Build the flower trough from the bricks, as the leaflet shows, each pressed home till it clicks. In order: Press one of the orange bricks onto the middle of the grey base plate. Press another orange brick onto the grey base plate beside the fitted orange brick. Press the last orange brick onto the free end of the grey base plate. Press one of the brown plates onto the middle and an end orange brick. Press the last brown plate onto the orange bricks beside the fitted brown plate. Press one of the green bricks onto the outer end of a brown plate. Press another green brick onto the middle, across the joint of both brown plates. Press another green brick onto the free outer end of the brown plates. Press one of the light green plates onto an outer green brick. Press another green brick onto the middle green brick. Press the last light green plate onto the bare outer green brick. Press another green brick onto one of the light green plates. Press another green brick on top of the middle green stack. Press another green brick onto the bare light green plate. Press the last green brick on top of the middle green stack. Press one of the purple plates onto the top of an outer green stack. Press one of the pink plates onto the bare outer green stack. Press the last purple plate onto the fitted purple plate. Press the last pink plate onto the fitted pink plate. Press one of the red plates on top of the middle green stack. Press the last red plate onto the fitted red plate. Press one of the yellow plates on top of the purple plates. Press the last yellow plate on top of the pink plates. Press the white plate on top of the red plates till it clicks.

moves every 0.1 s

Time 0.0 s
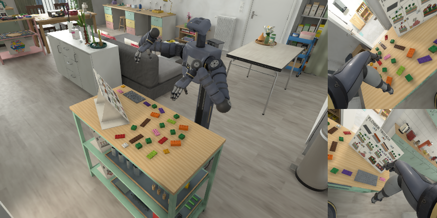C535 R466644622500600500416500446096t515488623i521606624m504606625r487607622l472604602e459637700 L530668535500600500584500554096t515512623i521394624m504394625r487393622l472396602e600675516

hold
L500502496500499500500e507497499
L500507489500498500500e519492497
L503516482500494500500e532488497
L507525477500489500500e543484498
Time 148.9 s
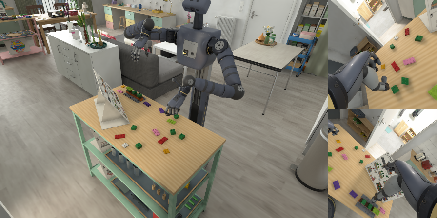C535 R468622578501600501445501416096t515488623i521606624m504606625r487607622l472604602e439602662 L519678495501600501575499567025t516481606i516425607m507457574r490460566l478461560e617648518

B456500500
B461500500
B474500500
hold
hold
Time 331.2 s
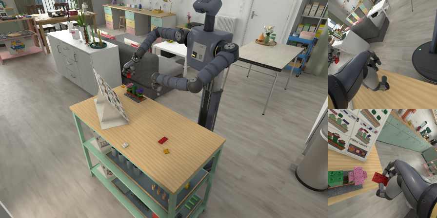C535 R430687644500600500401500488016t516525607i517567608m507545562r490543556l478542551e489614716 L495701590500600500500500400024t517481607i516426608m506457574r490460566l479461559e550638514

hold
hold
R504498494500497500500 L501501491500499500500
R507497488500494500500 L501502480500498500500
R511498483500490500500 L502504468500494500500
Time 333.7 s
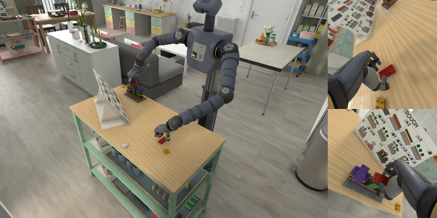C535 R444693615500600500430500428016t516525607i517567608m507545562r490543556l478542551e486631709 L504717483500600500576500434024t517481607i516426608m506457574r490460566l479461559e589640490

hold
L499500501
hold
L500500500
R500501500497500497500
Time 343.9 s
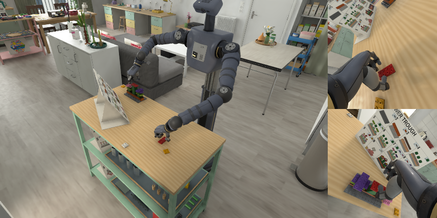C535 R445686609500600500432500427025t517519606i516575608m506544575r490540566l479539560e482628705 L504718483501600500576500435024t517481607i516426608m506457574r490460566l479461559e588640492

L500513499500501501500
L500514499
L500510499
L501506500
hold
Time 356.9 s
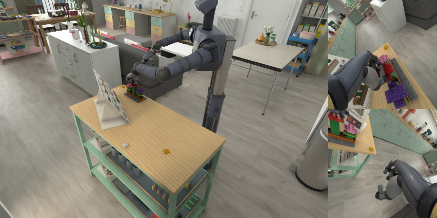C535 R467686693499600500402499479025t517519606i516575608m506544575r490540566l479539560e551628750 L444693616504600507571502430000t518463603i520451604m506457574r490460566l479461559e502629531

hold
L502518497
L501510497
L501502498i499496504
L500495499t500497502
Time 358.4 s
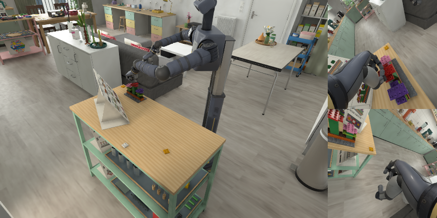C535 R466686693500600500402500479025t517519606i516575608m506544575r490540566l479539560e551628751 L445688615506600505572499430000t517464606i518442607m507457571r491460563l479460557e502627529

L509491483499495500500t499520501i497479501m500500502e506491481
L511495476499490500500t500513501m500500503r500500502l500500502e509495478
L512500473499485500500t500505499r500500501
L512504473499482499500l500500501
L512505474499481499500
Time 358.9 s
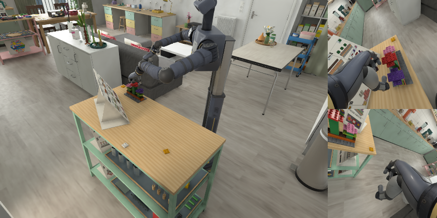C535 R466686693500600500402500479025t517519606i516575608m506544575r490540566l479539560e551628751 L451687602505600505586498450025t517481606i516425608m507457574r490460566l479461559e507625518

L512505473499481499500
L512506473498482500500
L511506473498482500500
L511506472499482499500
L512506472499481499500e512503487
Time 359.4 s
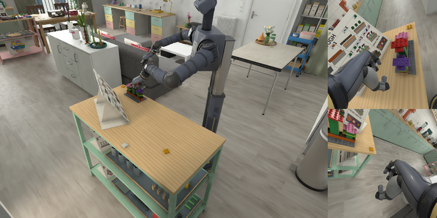C535 R466686693500600500402500479025t517519606i516575608m506544575r490540566l479539560e551628751 L458690587504600504598497482025t517481606i516425608m507457574r490460566l479461560e515628509

L512506472498481499500e511501488
L512506472498482499500e511502489
L511506472499482500500e512503489
L511506471499482500500
L512506471499482499500
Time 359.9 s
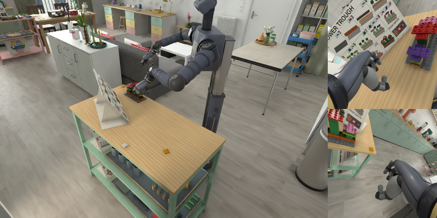C535 R466686693500600500402500479025t517519606i516575608m506544575r490540566l479539560e551628751 L463693573503600504599496514025t517481606i516425608m507457574r490460566l479461560e522630502

L512506470498482499500
L512506470498481499500
L512506470499481500500
L512506469499482500500
L513506468499482500500e513498490
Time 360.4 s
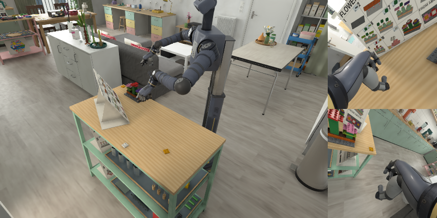C535 R466686693500600500402500479025t517519606i516575608m506544575r490540566l479539560e551628751 L470696557503600503588496547025t517481606i516425608m507457574r490460566l479461560e530631497

L513507467499482499500e512497491
L513507466499482499500e514498490
L513507466499481500500e515499490
L513506466499481500500e515499491
L514506465499482499500e515497491
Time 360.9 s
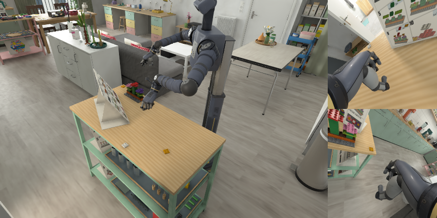C535 R466686693500600500402500479025t517519606i516575608m506544575r490540566l479539560e551628751 L478700539502600503566496575025t517481606i516425608m507457574r490460566l479461560e538630491

L514507464499482499500e515496491
L514507463499481500500e516496491
L515507462499481500500e517495491
L515507461499482500500e517494491
L516508460499482500500e517493491
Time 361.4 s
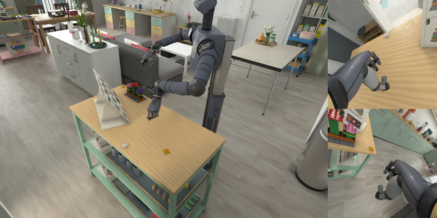C535 R466686693500600500402500479025t517519606i516575608m506544575r490540566l479539560e551628751 L487704516502600502534498594025t517481606i516425608m507457574r490460566l479461560e547627486

L516508459499482500500
L517508458499481500500
L517508457499481500500
L517508455499482500500
L518508454499482500500
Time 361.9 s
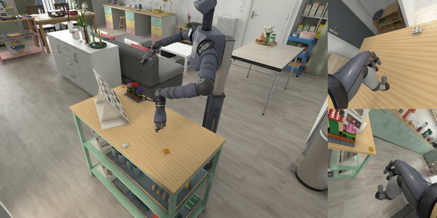C535 R466686693500600500402500479025t517519606i516575608m506544575r490540566l479539560e551628751 L497708493501600501500499600025t517481606i516425608m507457574r490460566l479461560e557623482

L519508454500481500500
L518508453500481500500
L519509452499482500500
L519510453499483500500
L517509458499486500500
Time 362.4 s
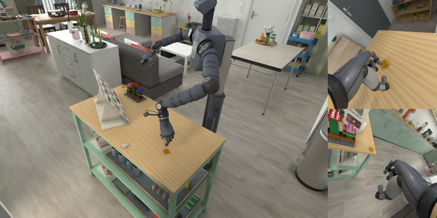C535 R466686693500600500402500479025t517519606i516575608m506544575r490540566l479539560e551628751 L506713470501600501469500595025t517481606i516425608m507457574r490460566l479461560e564620480

L513508466500491500500
L509510479
L504511491499499501500
L501507499
L500502501
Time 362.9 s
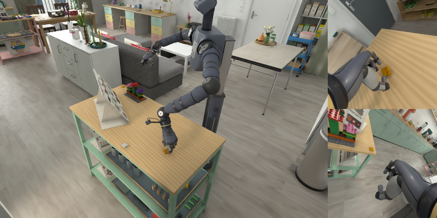C535 R466686693500600500402500479025t517519606i516575608m506544575r490540566l479539560e551628751 L511718460500600500461500592025t517481606i516425608m507457574r490460566l479461560e565621480

hold
L500500500
L500501500501500499500e497497500
L500504500502500494500
L500507501504501490500
L500510501505501488500
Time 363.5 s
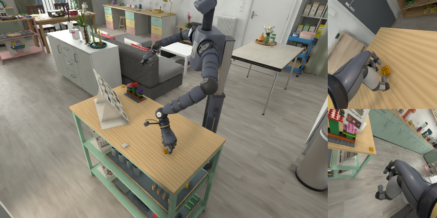C535 R466686693500600500402500479025t517519606i516575608m506544575r490540566l479539560e551629751 L511719460505600502461500592025t517481606i516425608m507457574r490460566l479461560e561622481

L499510500505500488500
L499508499504500487500
L499506499504500488500
L499503500503500493500
hold
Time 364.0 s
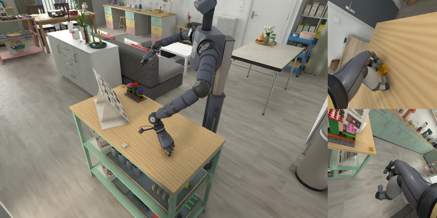C535 R466686693500600500402500479025t517519606i516575608m506544575r490540566l479539560e551628751 L511723460527596511462500592025t517481606i516425607m507457574r490460566l479461560e553628485

hold
hold
Lt500496500i500505500
hold
Li500505500
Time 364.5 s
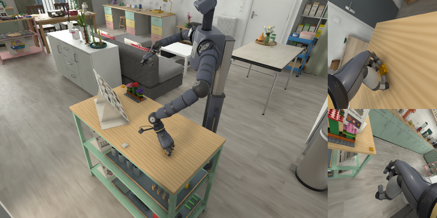C535 R466686693500600500402500479025t517519606i516575608m506544575r490540566l479539560e551628751 L511723460527596511462500592022t516479606i517427608m507457574r490460566l479461560e553628485

Li500505500
Li500505500
Lt501497500i501505500
Lt501498500i500500501
Lt500497499i500503499m500500499r500500499l500500499
Lm500500497r500500498l500500498
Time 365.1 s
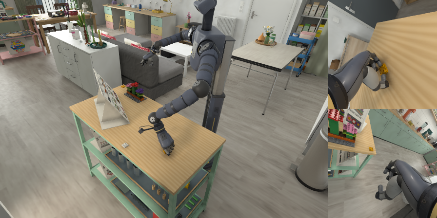C535 R466686693500600500402500479025t517519606i516575608m506544575r490540566l479539560e551628751 L511723460527596511462500592016t517475606i517433608m507456574r490460565l478461559e553628485

Lt500496499i501505498r500500497
Li501506498m500500497r500500497l501499498
Lt500495499i501507498m500500497l501499498
Lt500495498i501508497m500500497r500499498l501499498
R496502497500499500500 L500499499
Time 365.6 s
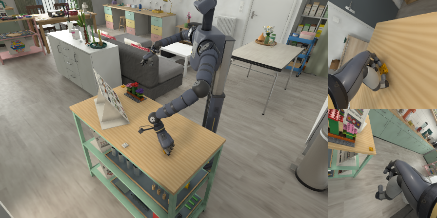C535 R466686693500600500402500479025t517519606i516575608m506544575r490540566l479539560e551628751 L511723460527596512462500592015t517475607i517433608m507456569r490459562l479460556e553628485

R490505493500498500500 L501495499499500501500t500494498i501509497m500500498r500499498l500500498
R481509489500495500500 L498492504499500502500t500493497i502509496m500499498r500499497l500500498
R472513484500490500500 L494490512499500502500t500495498i501507497m500500497l500500498
R464518480500486500500 L488490521500501502500t500496498i501506497m500500497r500499497l500499498
R458520478500484501500 L482490529500502502500m500500497l500499498
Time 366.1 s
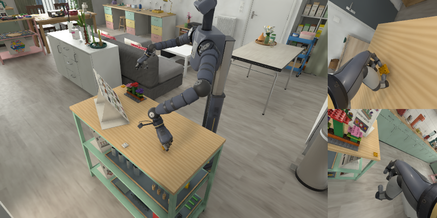C535 R454692686501600500406500466025t516519606i516575608m506544575r490540566l479539560e541641743 L509719465524596510462500593015t517475607i517433608m507456565r490458558l478459553e554626484

R455520477500483501500 L477490536500504502500m500499498r500499498
R455519476500483501500 L474489540501506503500l500499499
R455519476500484501500 L472489543501508503500
R456520476500485501500 L471490544501508503500e481504509
R457521474500487501500 L471490544501509503500e478504511
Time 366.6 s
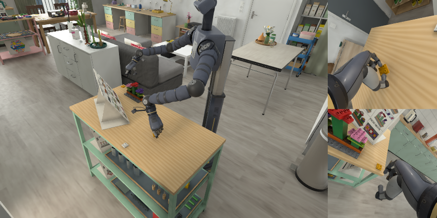C535 R428704671500600499422500437025t516519606i516575608m506544575r490540566l479539560e520650723 L492713489520598508475497597016t517475607i517433608m507455563r490457556l478458551e546629487

R458523473500489501500 L471490544501510503500e478505512
R463523473501491501500 L471491544502511503500e478506513
R470522475501493501500 L472491545502511502500e477506515
R480519481500495501500 L473490545501512503500e476505516
R491517490 L474490546501513503500
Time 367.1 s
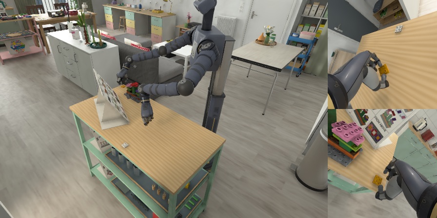C535 R413715658500600500432500427025t516519606i516575608m506544575r490540566l479539560e502649696 L478708510516598507494494600016t517475607i517433608m507455563r490457556l478458551e534631494

R498512498 L476490547501513503500
R500505501 L478490549501513503500
L479491549502514503500
L481491549502515503500e478501521
L483492550501515503500e478500523
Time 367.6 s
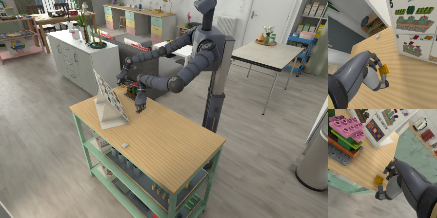C535 R412718658500600500432500427025t516519606i516575608m506544575r490540566l479539560e501650693 L464702539512599505523492597016t517475607i517433608m507455563r490457556l478458551e521634505

L485492551501514503500e479501525
L488492552501514503500e480502526
L490491552501514503500
L492492552500514503500
L495493552500513503500
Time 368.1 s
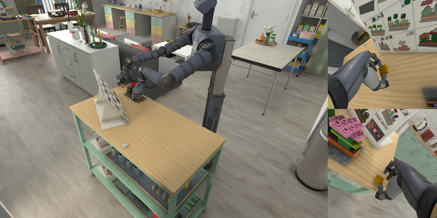C535 R412718658500600500432500427025t516519606i516575608m506544575r490540566l479539560e501650693 L457698567508600502548494588016t517475607i517433608m507455563r490457556l478458551e510635519

L497493553501513503500e483500531
L498493554501513503500e484498532
L500493552500512503500e486499534
L502494550500511502500e488500534
L503494545500509502500
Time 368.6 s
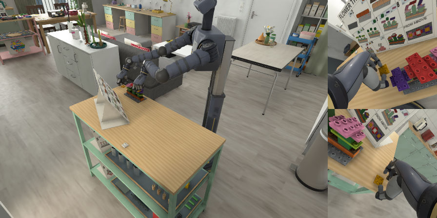C535 R412718658500600500432499427025t516519606i516575608m506544575r490540566l479539560e501650693 L456695595504600501566496575016t517475607i517433608m507455563r490457556l478458551e502635537

L503495537500506503500
L502500525499503503500
L502508512499501502500t498496498i501506498m500500499
L501509503
L500505500500500501500
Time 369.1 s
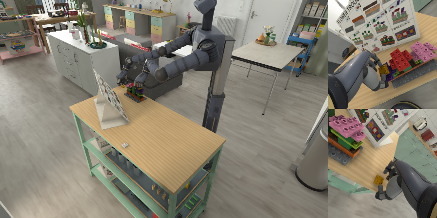C535 R412718658500600500432500427025t516519606i516575608m506544575r490540566l479539560e501650693 L457696604500600500569500572016t516475607i517433608m507455562r490457556l478458551e500637547

hold
hold
hold
L501504499504498503500
L502507498507496506500
L502505498505497505500
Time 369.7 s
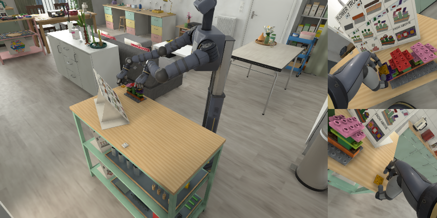C535 R412718658500600500432500427025t516519606i516575608m506544575r490540566l479539560e502650693 L457698604496600505567500574016t516475607i517433608m507455562r490457556l478458551e502639544

L501501499502499502500t501496498
R500500500
hold
hold
L500500500
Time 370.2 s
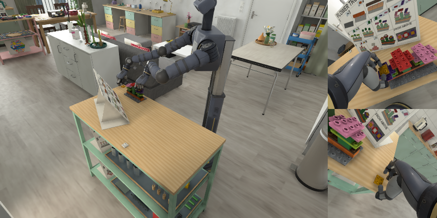C535 R412718658500600500432500427025t516519606i516575608m506544575r490540566l479539560e501650693 L457699604494600506567500574016t517475607i517433608m507455562r490457556l478458551e502639544

L500501500
L500501500500502500500
L500502501
L499502501
L500502500
